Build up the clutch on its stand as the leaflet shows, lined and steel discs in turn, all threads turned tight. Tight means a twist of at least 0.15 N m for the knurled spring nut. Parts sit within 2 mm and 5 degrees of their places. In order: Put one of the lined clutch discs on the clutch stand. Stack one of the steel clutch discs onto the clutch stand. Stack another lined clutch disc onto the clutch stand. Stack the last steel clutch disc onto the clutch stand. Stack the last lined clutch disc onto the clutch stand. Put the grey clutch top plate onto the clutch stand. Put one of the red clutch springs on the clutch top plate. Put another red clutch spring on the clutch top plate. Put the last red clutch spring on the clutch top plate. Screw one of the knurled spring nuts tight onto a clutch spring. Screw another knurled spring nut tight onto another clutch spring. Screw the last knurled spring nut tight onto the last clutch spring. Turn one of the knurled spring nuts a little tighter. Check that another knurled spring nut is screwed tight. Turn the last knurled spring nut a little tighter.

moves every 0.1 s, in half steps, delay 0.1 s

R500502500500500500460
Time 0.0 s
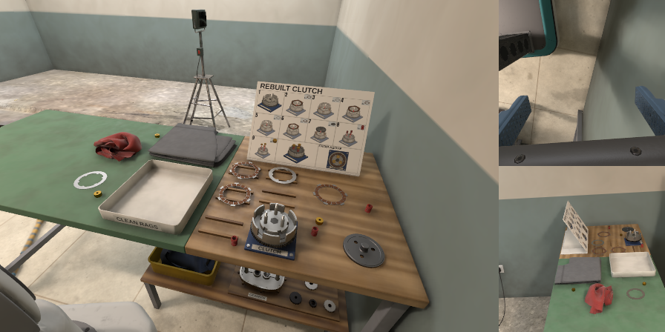C535 R536558226499600500600500506110e459460258

R498504513500502500460
R494508531500504500460
R489514559499508498460
R482520583499512498460
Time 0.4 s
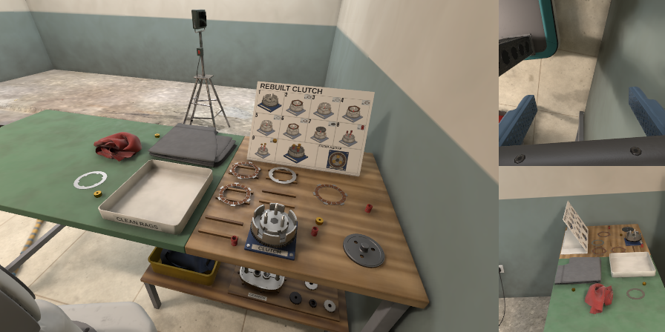C535 R535559231500600500600500504092e458460259

R478524599500512500460
R480524603502514499465
R480524603502514499500
R478522604501514502500
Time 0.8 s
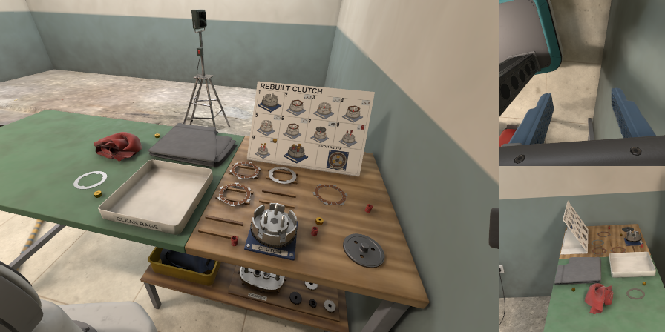C535 R531564251500600500600500494056e453458264

R479524606501514502500
R481524605502514499500
R480524603502514499500
R478524604503514501500
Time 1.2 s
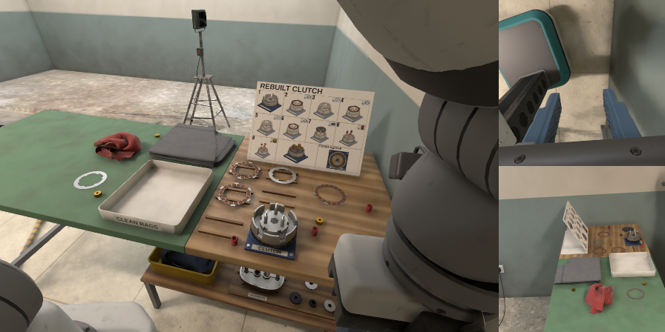C535 R526568274500600499599500484044e450458268

R479524606503514501500
R479524606503514501500
R478524604502514499500
R479524606502514499500
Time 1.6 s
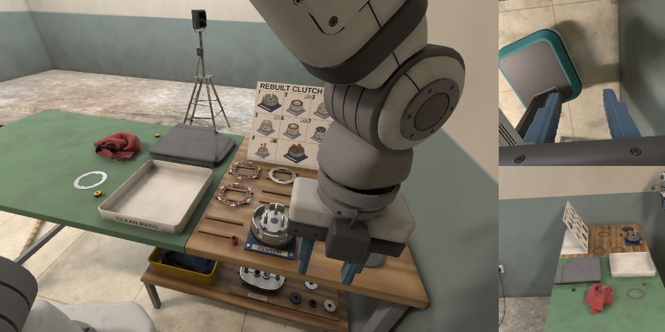C535 R522573296500600500596500473044e451458272

R481524605501514502500
R481524605501514502500
R481526605503514501500
R479524606503514501500
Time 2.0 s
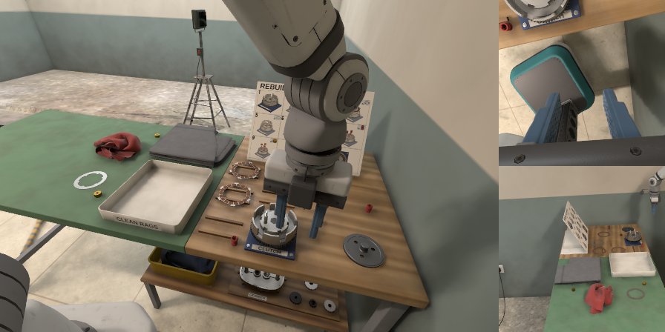C535 R517578318500600499593500464044e456460280

R479524606502514499500
R479524606502514499500
R479524606503514501500
R481524605501514502500
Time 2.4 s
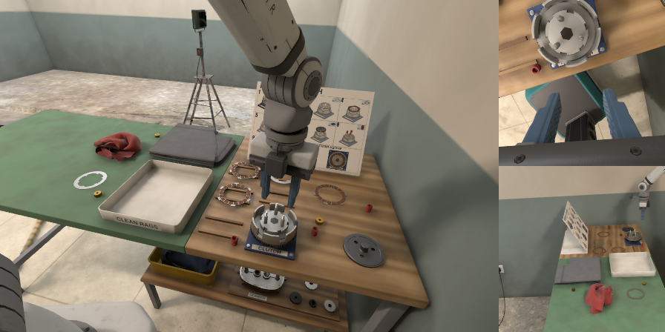C535 R512583340501600500589499454044e461463291

R481524605501514502500
R479526606503514501500
R479524606502514499500
R481524605502514499500
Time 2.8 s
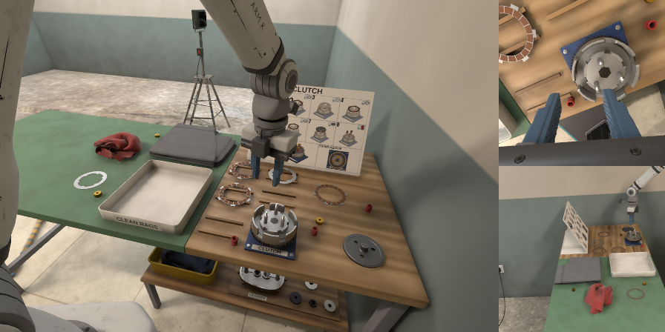C535 R508587362500600500583500445044e464469304

R481524605501514502500
R480524603501514502500
R480524603502514499500
R480526603502514499500
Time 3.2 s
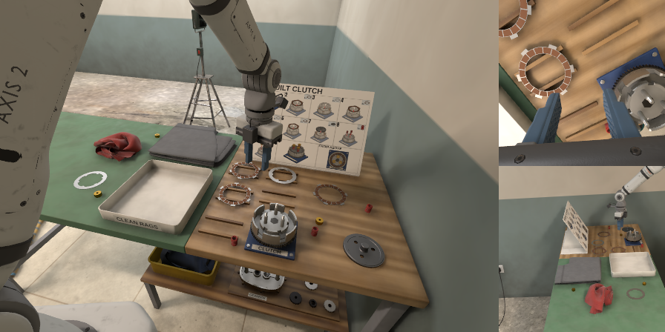C535 R504592385500600499577500436044e466477319

R479530601503514501500
R479538599501514502500
R481548593500514500500
R481562586502514499500
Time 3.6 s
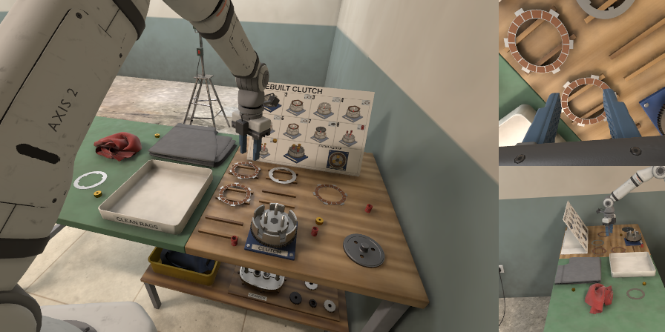C535 R499599406500600499570500429044e466489334

R486574570502512499500
R491582549503510501500
R495574528503508501500
R498554513
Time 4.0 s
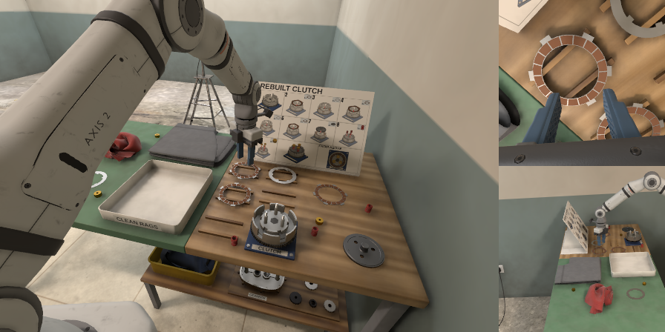C535 R496614420500600500564500423044e467504346

R499530503
hold
hold
hold
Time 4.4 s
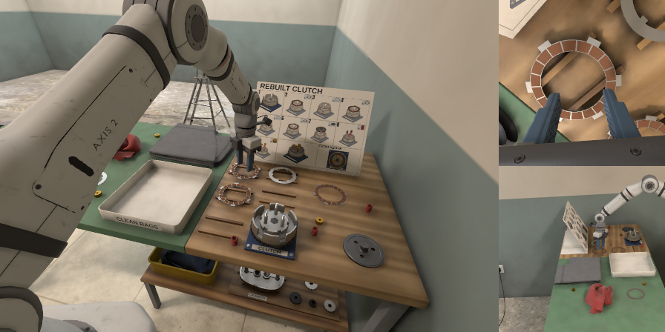C535 R496620420500600500563500422044e468509349

R501502502
R500510509
R501520513
R501526513
R501524511
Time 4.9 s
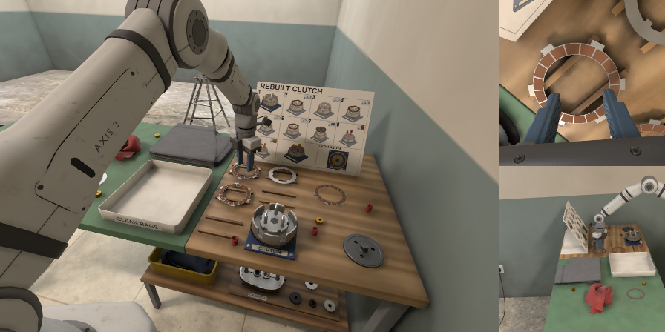C535 R496622422500600500563500422044e468511350

R501520506
R499518503
hold
hold
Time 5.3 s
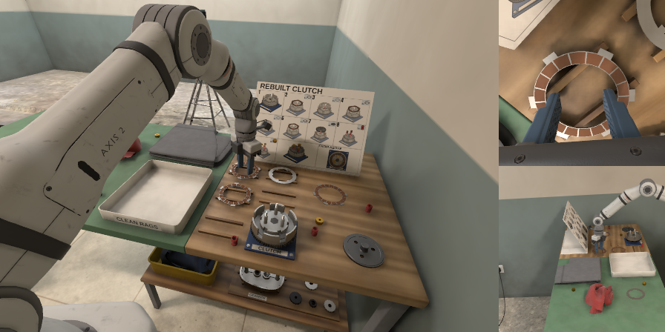C535 R496626424500600500563500422044e468515352

R500504500500502500512
hold
R500504500500500500500
hold
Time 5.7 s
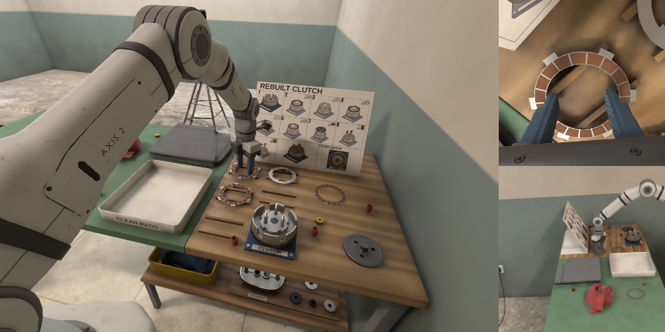C535 R496626424500600500562500422052e468515352

hold
hold
R501484497500502500500
R502460492500504500500
R505428481500508500500
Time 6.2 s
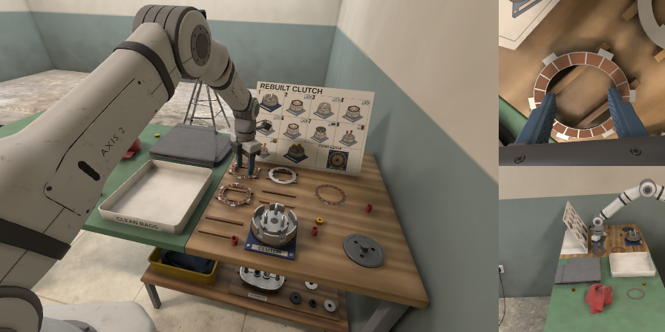C535 R496625424500600500562500422054e468514352

R508412466500512500500
R514416444500514500500
R521432422498514501500
R526454407498514501500
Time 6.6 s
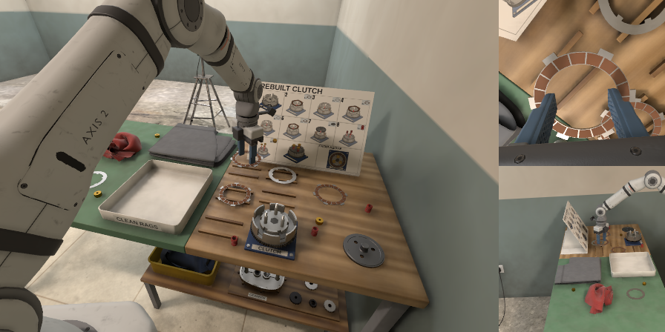C535 R498608416500600501556500417054e467500344

R529472399500514500500
R528488395500514500500
R529496392498514501500
R529502392498514501500
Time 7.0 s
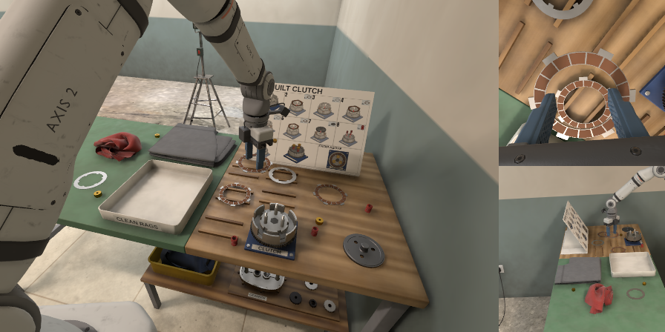C535 R504601396500600501547501412054e469486330

R529502392500514500500
R529502392499514498500
R529504392497514499500
R528506398498512501500
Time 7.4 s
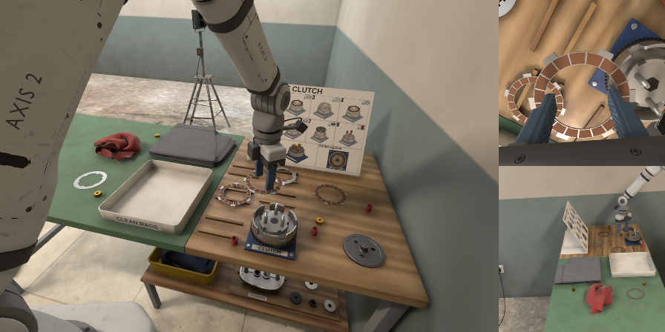C535 R510600372500600501537501407054e471478318

R525506406500512500500
R518508430
R511508455497504499500
R505508481
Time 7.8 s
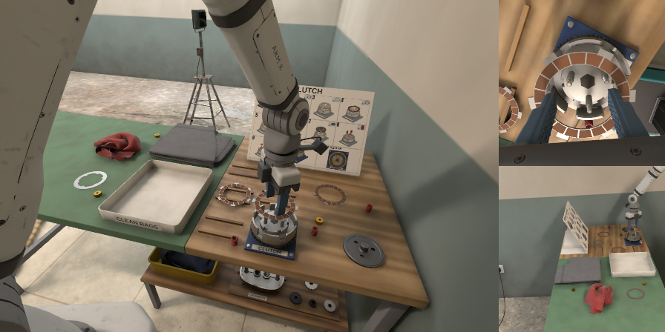C535 R515601353500600501530501404054e473474308

R502504495
hold
hold
hold
hold
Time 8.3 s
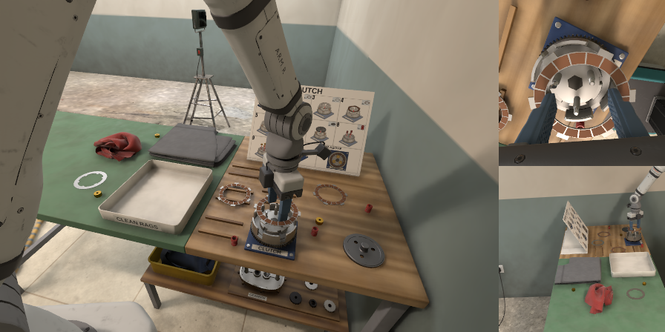C535 R516602350500600500529500404054e473473307

R500504500
hold
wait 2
R499510507
R497520515
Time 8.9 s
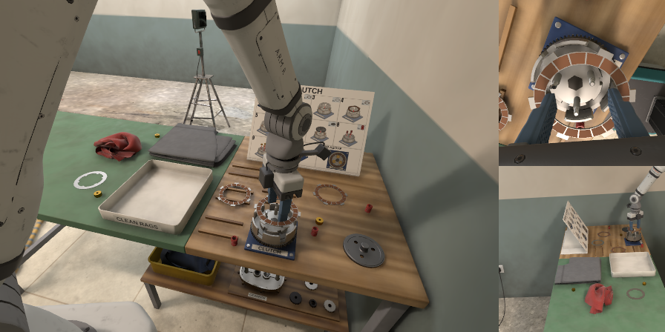C535 R516602350500600500529500404054e474474307

R499536514
R500544504
R500540500
R500530500
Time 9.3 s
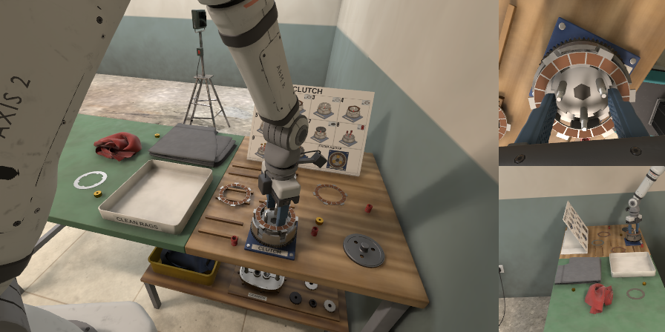C535 R516610352500600499529499404054e476477312

R500522500
R500518500
R500512500
R500508500500502500500
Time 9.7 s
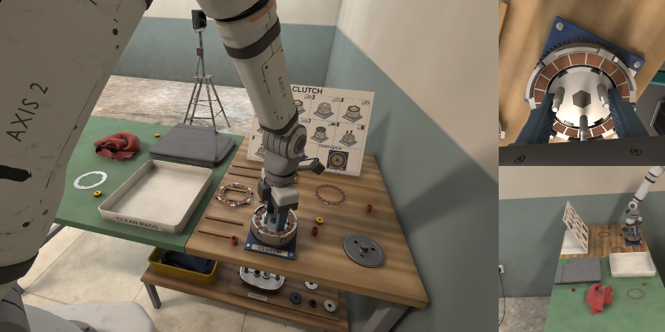C535 R515613352500600500529500404053e479480314

hold
hold
R500508500500500500496
hold
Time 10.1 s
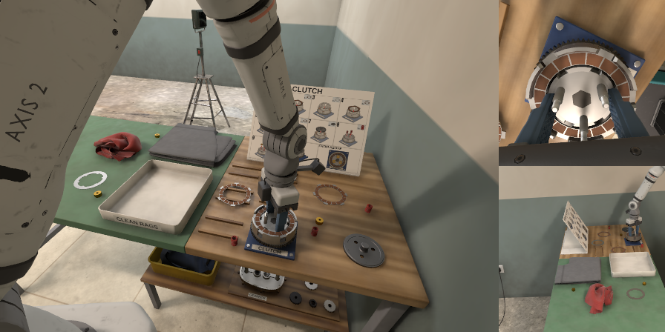C535 R515613352500600500528500404054e479480314

hold
hold
hold
hold
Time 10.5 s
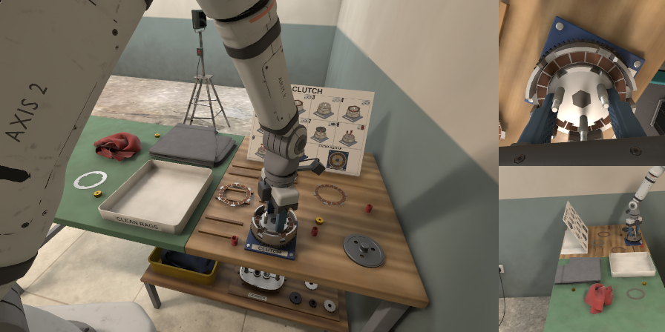C535 R515613352500600500529500404050e479480314

R501488502
R501468502
R501448502502500499500
R502440508
R507448533502498499500
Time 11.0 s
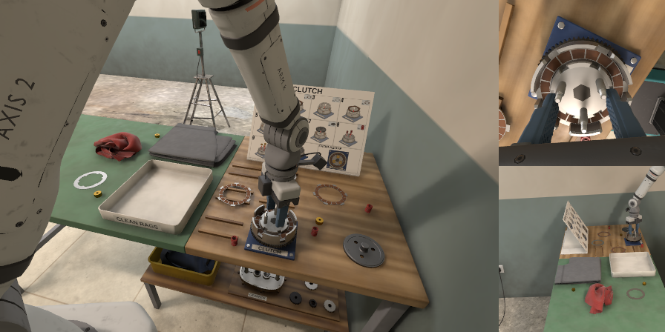C535 R515608352499600500529500404050e476477311

R513466561500496500500
R517482584498494501500
R520490597500494500500
R520494601502494499500
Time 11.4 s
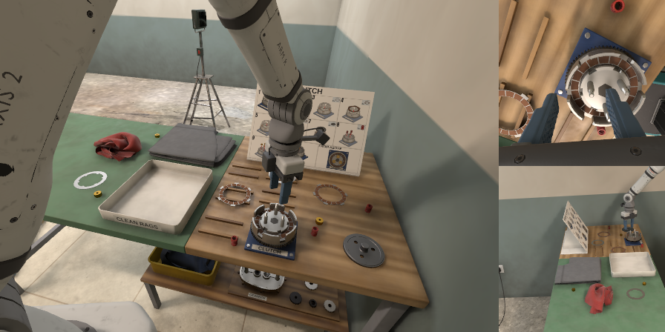C535 R518599364500600500531500405050e474477313

R521498603500494500500
R521502603500494500500
R521506603502494499500
R522512602502494499500
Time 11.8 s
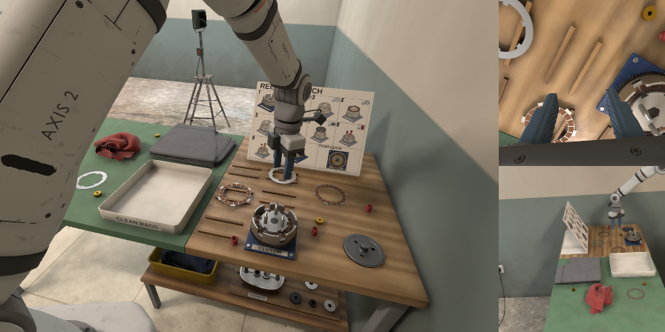C535 R522598386500600499535500406050e477487325

R522522600500494500500
R519540592500494500500
R515554581502494499500
R513568559
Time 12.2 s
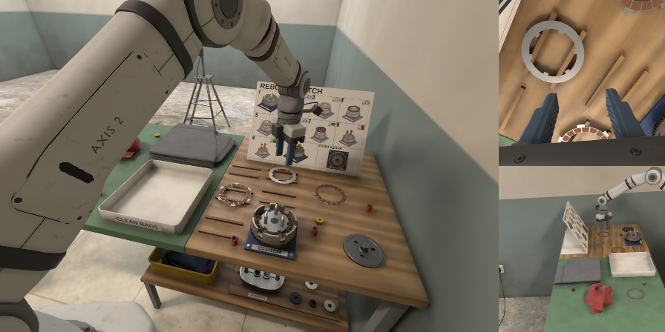C535 R527603407500600499539499408050e481503338

R509576541502496499500
R505564522
R502544508
R502520499
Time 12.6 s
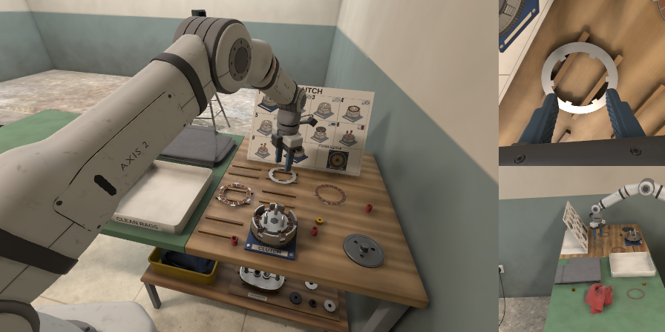C535 R529617417500600499542499409050e484519346

hold
R500502500
hold
R500502500500500500489
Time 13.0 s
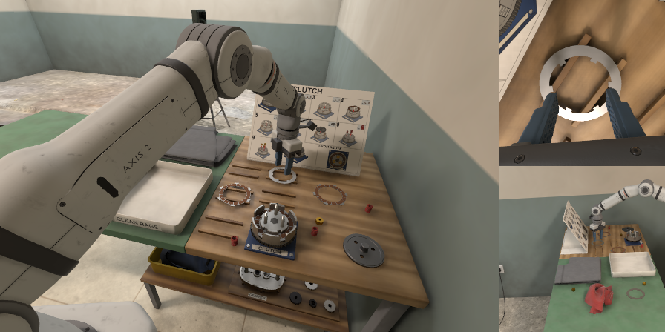C535 R529619417500600500542500409050e484520346

R500508500
R498514501
R498520501
R497520499
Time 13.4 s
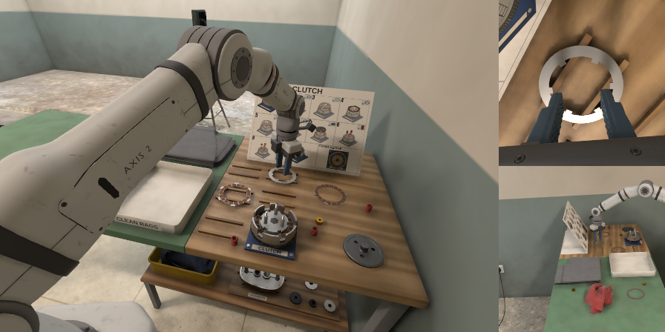C535 R529621417500600500542500409039e484521347

R499520498
R500518500
R500518500
R500516500
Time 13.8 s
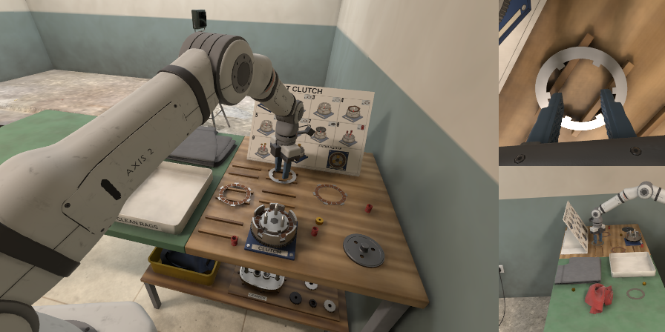C535 R529625417500600500542500409039e485523348

R500512500
hold
hold
R500506500500500500512
hold
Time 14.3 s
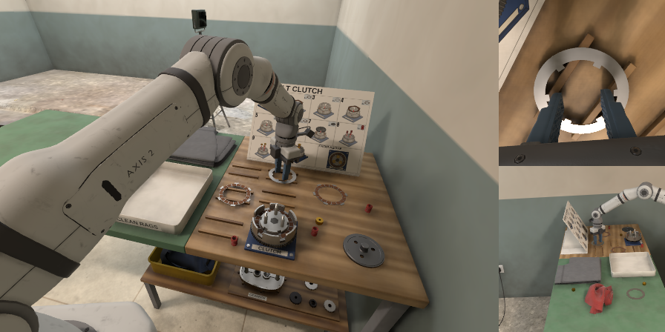C535 R528626417500600500542500409039e485524348

hold
hold
hold
hold
hold
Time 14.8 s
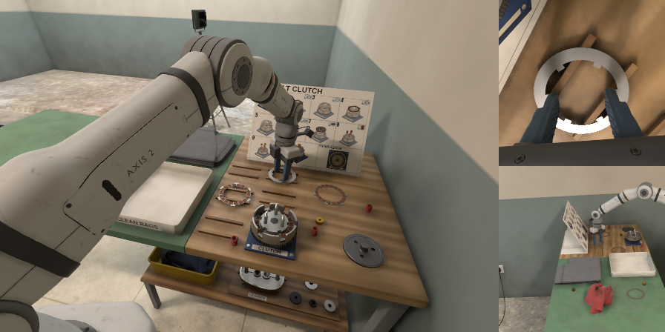C535 R528626418500600500542500409047e485524348

hold
R500488496
R501468493500502500500
R499436487500504500500
R494420473500504500500
R490420457500504500500
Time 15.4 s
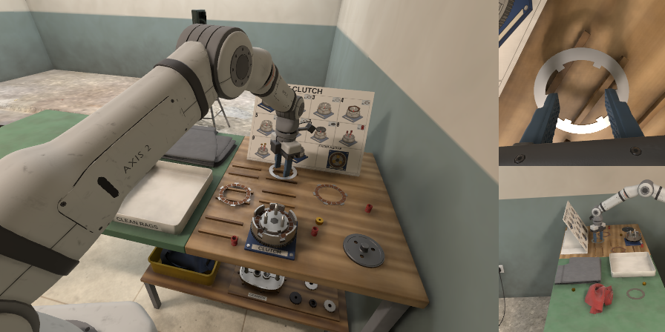C535 R528619416500600500541500409047e484519346

R487432439500506500500
R484450422500506500500
R480464410500504500500
R479480404498504501500
